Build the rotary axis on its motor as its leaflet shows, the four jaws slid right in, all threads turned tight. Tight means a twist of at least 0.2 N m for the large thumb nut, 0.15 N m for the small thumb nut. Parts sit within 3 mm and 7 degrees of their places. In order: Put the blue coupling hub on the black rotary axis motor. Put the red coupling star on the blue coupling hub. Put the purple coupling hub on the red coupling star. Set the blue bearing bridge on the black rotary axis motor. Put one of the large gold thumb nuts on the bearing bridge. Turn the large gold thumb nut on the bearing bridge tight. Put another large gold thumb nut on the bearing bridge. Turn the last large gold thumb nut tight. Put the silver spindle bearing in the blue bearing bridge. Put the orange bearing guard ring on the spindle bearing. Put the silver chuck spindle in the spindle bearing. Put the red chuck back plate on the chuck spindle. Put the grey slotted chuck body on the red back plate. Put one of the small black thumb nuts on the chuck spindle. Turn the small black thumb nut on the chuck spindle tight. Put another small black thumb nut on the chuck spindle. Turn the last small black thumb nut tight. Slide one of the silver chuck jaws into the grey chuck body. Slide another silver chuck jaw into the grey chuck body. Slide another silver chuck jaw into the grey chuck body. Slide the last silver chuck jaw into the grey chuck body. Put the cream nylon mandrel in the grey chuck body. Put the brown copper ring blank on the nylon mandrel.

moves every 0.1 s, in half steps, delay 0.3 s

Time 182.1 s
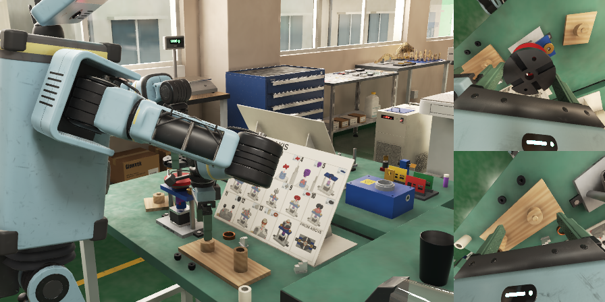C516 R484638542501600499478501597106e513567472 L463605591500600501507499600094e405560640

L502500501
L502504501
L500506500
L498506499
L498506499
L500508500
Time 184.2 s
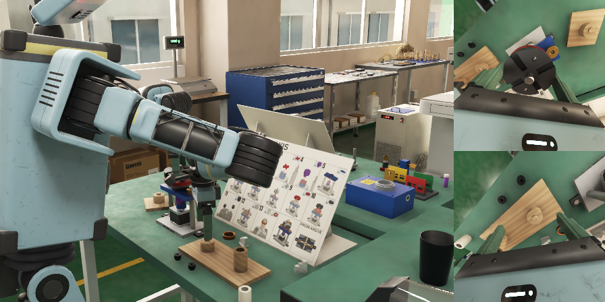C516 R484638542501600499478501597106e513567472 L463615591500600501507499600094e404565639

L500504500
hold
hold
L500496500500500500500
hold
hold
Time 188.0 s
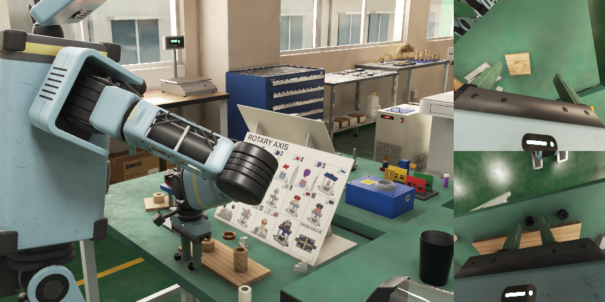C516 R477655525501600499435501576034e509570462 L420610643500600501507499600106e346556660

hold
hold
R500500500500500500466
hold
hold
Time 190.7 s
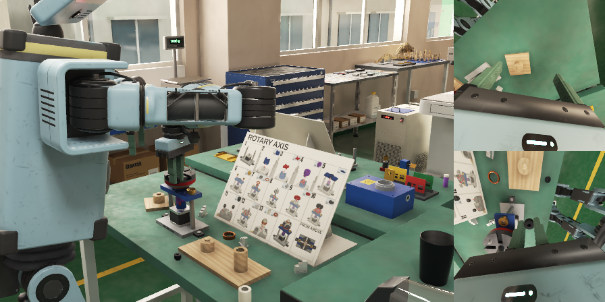C516 R463609567501600499463500407019e513545512 L420610643500600501507499600106e346556660

R481490561502406499500e471486552
R485496546502420499500e477488539
R489500532502442501500
R494506521500468500500
R496508513
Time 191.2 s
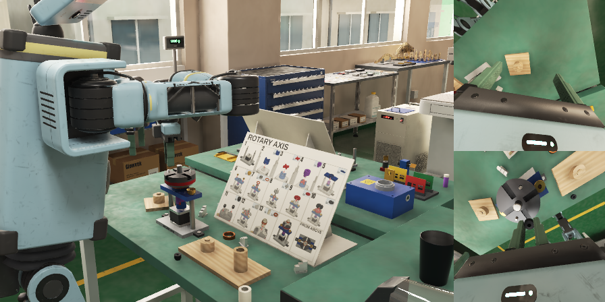C516 R457604587502600500549499413019e505542528 L420610643500600501507499600106e346556660

hold
hold
R500500500
hold
hold
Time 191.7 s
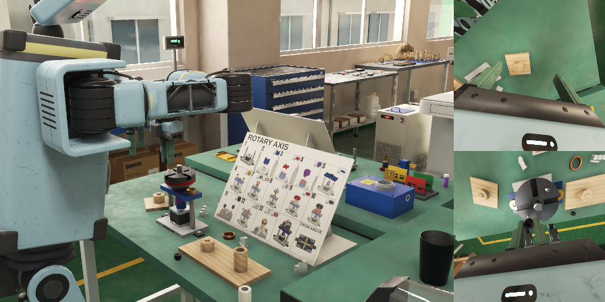C516 R455605591502600500566499424019e503543531 L420610643500600501507499600106e346556660

R500502500
R500506500
R500508500
R500508500
R500508500
R500510500
R499510502
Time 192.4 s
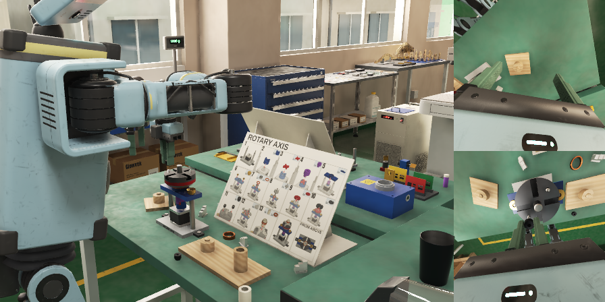C516 R455606591502600500565499424019e503543531 L420610643500600501507499600106e346556660

R498510501
R498508499
R500508500
R500508500
R500508500
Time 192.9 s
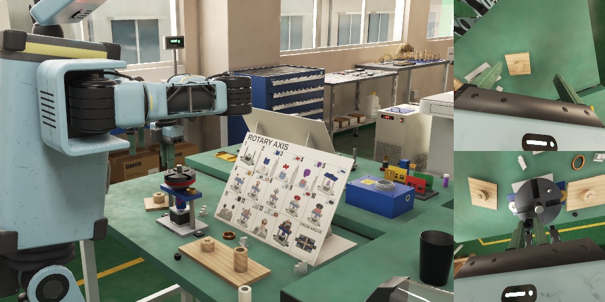C516 R455609591502600500565499424019e503545531 L420610643500600501507499600106e346556660

R500508500
R500508500
R500506500
hold
hold
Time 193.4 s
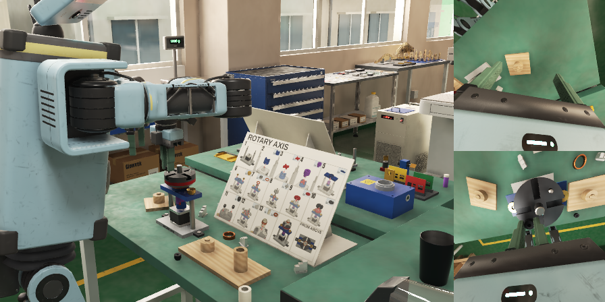C516 R455611591502600500565499424019e503546531 L420610643500600501507499600106e346556660

R500500500
L500500500
hold
hold
R500504500499544502500
R500506500499588502500
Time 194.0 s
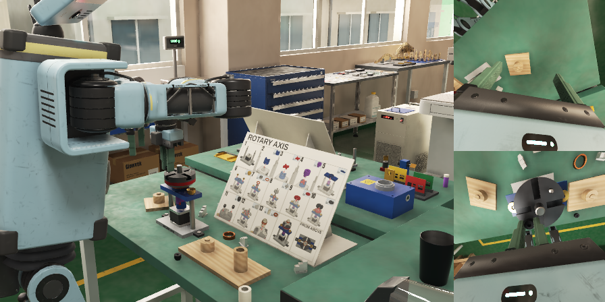C516 R455611591502600500565498424019e503546531 L420610643500600501507499600106e346556660

R500506500500606500500
R500506500498608499500e498510499
R502506501498608499500
R502506501500610500500
R502506501500610500500e500512500
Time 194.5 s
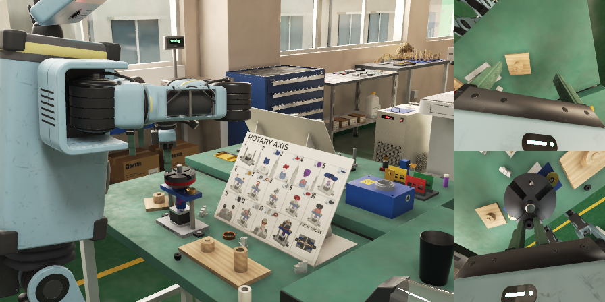C516 R455611591501600500501500400019e503548531 L420610643500600501507499600106e345556660

R502506501498610499500
R502506501498608499500
R502506501500608500500
R502506499499610502500e499512498
R502506499499610502500
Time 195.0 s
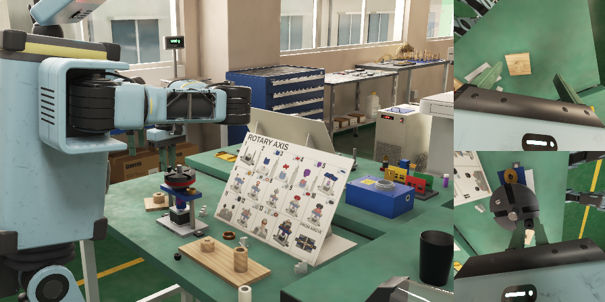C516 R455611591502600500416501445019e502551531 L420610643500600501507499600106e346556660

R502506499498608499500
R501506498498608499500
R501506498499610502500e499514498
R501506498499610502500
R501506498500608500500
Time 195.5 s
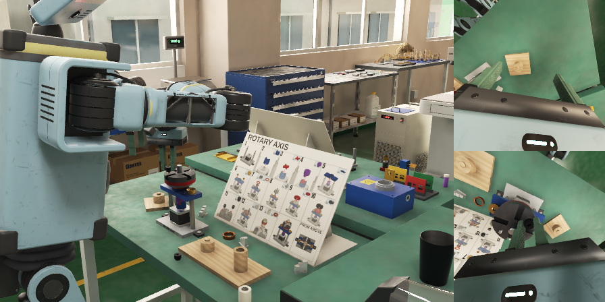C516 R455611591502600500405502531019e502553530 L420610643500600501507499600106e345556660

R500506500498608499500
R500506500499610502500e497518497
R500506500500610500500
R500506500500610500500
R500506500500602500500
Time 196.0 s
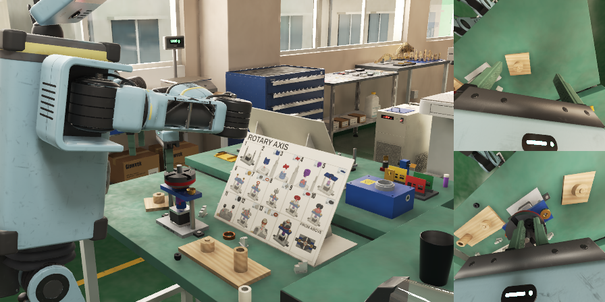C516 R455611591502600499485501599019e502558530 L420610643500600501507499600106e346556660

R500506500500564500500
R502506501500524500500
hold
hold
R500500500
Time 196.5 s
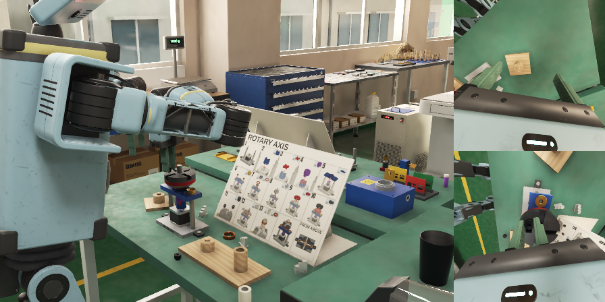C516 R455611591502600500551499586019e501562529 L420610643500600501507499600106e346556660

hold
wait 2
R500500500500500500510
R500500500500500500506
hold
hold
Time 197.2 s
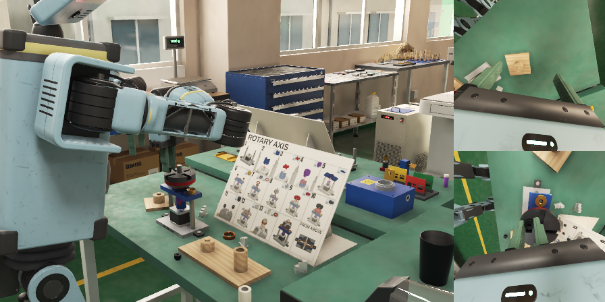C516 R455611591502600500551499586019e501562529 L420610643500600501507499600106e346556660

R500502500500484500500
R499502502500442500500
R499502502500406500500
R500500500500392500500
R500498500500390500500e505476504
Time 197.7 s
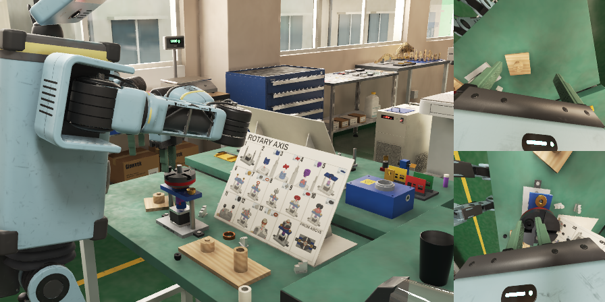C516 R455611591502600500547499588025e501562529 L420610643500600501507499600106e345556660

R500496500500388500500
R500496500500388500500
R500500500500390500500
R500500500500390500500
R498500499500390500500e501482502
